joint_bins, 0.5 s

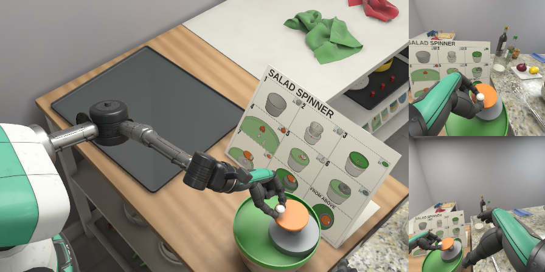R joints 21 62 26 119 -94 65 -136, 481 -306 1242, 38 69 -62, 92 -20 34, 96, tips 15 -12 123, 21 106 124, 4 106 125, -13 107 122, -28 104 102. L joints 80 20 -68 101 32 -80 111, 572 -84 1087, 29 -58 -76, -91 -41 -3, 6, tips 15 -32 124, 16 -60 125, 6 -45 62, -10 -42 56, -22 -42 51. Torso joints 270. Base. Camera 149 -546 2035, 30 58 -76, 90 -44 1

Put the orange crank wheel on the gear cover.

128 128 128 128 128 128 128 255 128 128 128 128 128 128 128 128 128 128 128 128 128 128 128 126 122 126 120 123 135 129 0 128 128 128 128 128 128 128 128 128 128 128 128 128 128 128 128 128 128 128
